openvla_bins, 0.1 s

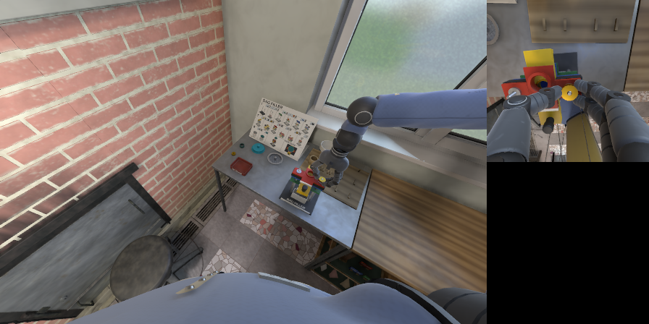R 370 78 787, 1 64 77, 76 50 -42, 18, tips 0 -21 176, 15 20 178, -15 20 178. Base. Head 2 50. Camera 1671, -1 -64 -77

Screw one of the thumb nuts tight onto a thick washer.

128 128 128 128 151 156 6 128 128 128 128 128 128 128 128 128 128 128 128 128 128
